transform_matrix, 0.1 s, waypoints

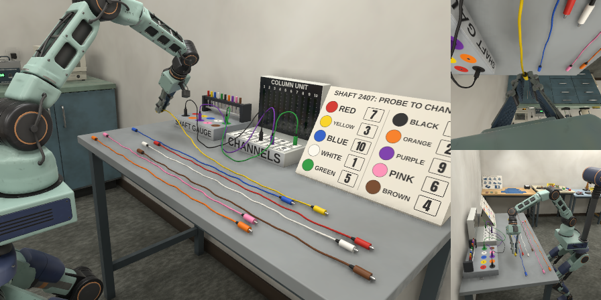R 581 306 118, -1 64 -77, -96 -21 -17, 13. Base. Camera -111 -848 402, 63 70 -33, 75 -66 3
matrix: 0.266 -0.964 -0.006 0.581 -0.741 -0.209 0.639 0.306 -0.617 -0.165 -0.770 0.118; gripper: 0.013
base: 0.000 0.000 0.000

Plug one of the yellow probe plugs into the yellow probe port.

matrix: 0.577 -0.814 0.066 0.609 -0.747 -0.493 0.446 0.308 -0.331 -0.307 -0.892 0.158; gripper: 0.000
base: -0.001 0.000 0.000
